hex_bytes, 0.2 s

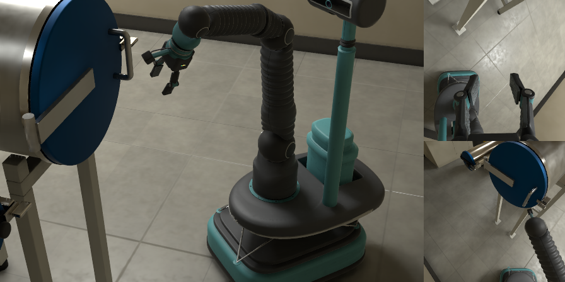R -149 869 1559, -41 87 28, -52 -47 71, 53. Camera 1766, -1 56 83, 100 1 0

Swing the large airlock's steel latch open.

8917C263A51A91E6C5958
